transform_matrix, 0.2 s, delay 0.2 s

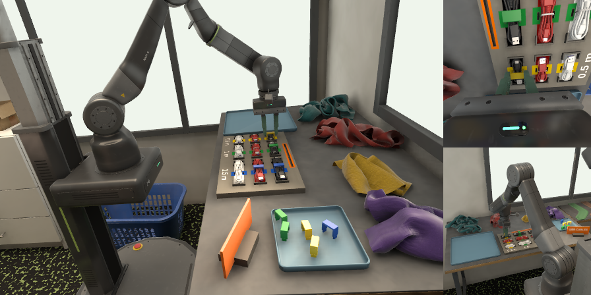R 587 119 43, 0 0 -100, -100 -1 0, 28. Base. Camera 510 -841 433, -10 90 -41, 99 6 -11
matrix: 0.010 -1.000 0.001 0.587 -1.000 -0.010 -0.001 0.119 0.001 -0.001 -1.000 0.043; gripper: 0.028
base: 0.000 0.000 0.000

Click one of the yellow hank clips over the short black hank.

matrix: 0.010 -1.000 0.001 0.587 -1.000 -0.010 -0.001 0.118 0.001 -0.001 -1.000 0.039; gripper: 0.000
